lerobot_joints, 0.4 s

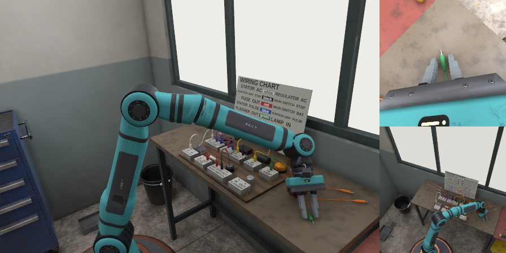R joints 67 16 100 -39 68 -76, 226 -716 16, -53 -24 -81, -42 91 0, 26. Base. Camera -547 -692 658, 83 40 -39, 40 -91 -10
{"j1.pos": 66.9, "j2.pos": 15.7, "j3.pos": 100.2, "j4.pos": -38.6, "j5.pos": 68.3, "j6.pos": -75.5, "grip.pos": 24, "forward.pos": 0.0, "left.pos": 0.0, "turn_left.pos": 0.0}

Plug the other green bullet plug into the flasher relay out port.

{"j1.pos": 66.8, "j2.pos": 15.5, "j3.pos": 100.1, "j4.pos": -38.6, "j5.pos": 68.4, "j6.pos": -75.9, "grip.pos": 0, "forward.pos": 0.0, "left.pos": 0.0, "turn_left.pos": 0.0}
